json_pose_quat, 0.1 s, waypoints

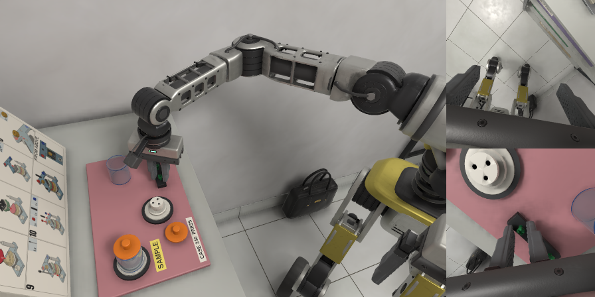R 362 -551 41, 0 0 -100, 49 -87 0, 19. L 402 -27 251, 0 0 -100, 0 -100 0, 110. Base. Camera 666 -169 620, -59 -39 -71, -61 79 7
{"right": {"position": [0.362, -0.551, 0.041], "rotation": [0.001, 0.968, 0.251, 0.002], "gripper": 0.019}, "left": {"position": [0.402, -0.027, 0.251], "rotation": [0.000, -1.000, 0.000, 0.000], "gripper": 0.110}, "base": [0.000, 0.000, 0.000]}

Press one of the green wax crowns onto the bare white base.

{"right": {"position": [0.362, -0.551, 0.040], "rotation": [0.001, 0.968, 0.250, 0.002]}, "left": {"position": [0.403, -0.027, 0.251]}, "base": [0.001, 0.000, 0.001]}
